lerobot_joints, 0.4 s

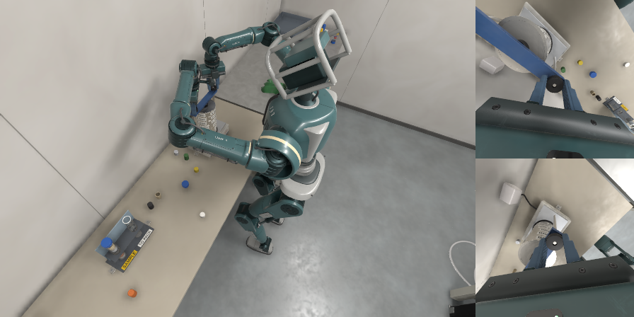R joints 108 33 -97 93 -75 92 103, 478 -136 301, 0 0 -100, -70 -72 0, 30. L joints 103 18 -91 85 -78 94 -86, 479 39 300, 0 0 -100, -45 89 0, 30. Torso joints 398. Base. Camera -27 731 1085, 22 -55 -81, -90 -43 4
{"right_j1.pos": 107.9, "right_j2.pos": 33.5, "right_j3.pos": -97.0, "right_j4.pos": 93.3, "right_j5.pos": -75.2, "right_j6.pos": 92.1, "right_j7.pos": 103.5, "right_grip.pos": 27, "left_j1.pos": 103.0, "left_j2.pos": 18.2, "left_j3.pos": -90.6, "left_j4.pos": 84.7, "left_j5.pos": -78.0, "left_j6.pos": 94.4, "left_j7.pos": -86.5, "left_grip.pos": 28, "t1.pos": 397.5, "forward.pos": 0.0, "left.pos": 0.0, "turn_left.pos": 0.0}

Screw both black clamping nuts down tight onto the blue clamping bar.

{"right_j1.pos": 110.8, "right_j2.pos": 33.3, "right_j3.pos": -101.2, "right_j4.pos": 93.7, "right_j5.pos": -72.7, "right_j6.pos": 89.1, "right_j7.pos": 155.6, "right_grip.pos": 0, "left_j1.pos": 100.4, "left_j2.pos": 17.8, "left_j3.pos": -87.3, "left_j4.pos": 84.1, "left_j5.pos": -80.4, "left_j6.pos": 97.6, "left_j7.pos": -139.9, "left_grip.pos": 0, "t1.pos": 397.9, "forward.pos": 0.0, "left.pos": 0.1, "turn_left.pos": 0.0}
